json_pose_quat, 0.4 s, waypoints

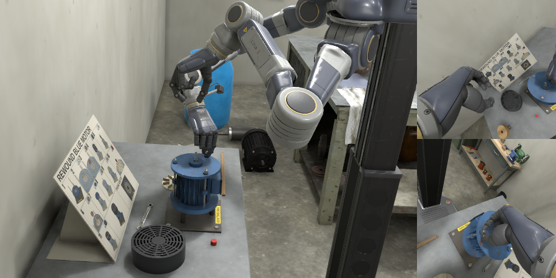R 396 -60 207, 0 0 -100, -50 87 0, 0, tips 13 38 125, 18 57 126, 7 45 69, -10 43 62, -22 41 56. L 443 165 472, 2 1 -100, -98 17 -2, 26, tips 15 -27 124, 24 -67 125, 7 -67 125, -10 -40 66, -21 -39 59. Base. Camera 406 1308 898, -1 -90 -43, -100 -2 5
{"right": {"position": [0.396, -0.060, 0.207], "rotation": [0.002, -0.258, 0.966, 0.001], "gripper": 0.000, "thumb": [0.013, 0.038, 0.125], "index": [0.018, 0.057, 0.126], "middle": [0.007, 0.045, 0.069], "ring": [-0.010, 0.043, 0.062], "little": [-0.022, 0.041, 0.056]}, "left": {"position": [0.443, 0.165, 0.472], "rotation": [0.010, -0.643, 0.765, -0.004], "gripper": 0.026, "thumb": [0.015, -0.027, 0.124], "index": [0.024, -0.067, 0.125], "middle": [0.007, -0.067, 0.125], "ring": [-0.010, -0.040, 0.066], "little": [-0.021, -0.039, 0.059]}, "base": [0.000, 0.000, 0.000]}

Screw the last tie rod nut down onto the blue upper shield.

{"right": {"gripper": 0.003, "thumb": [0.017, 0.033, 0.124], "index": [0.015, 0.062, 0.125]}, "left": {"position": [0.443, 0.164, 0.472], "rotation": [0.010, -0.643, 0.766, -0.004]}}
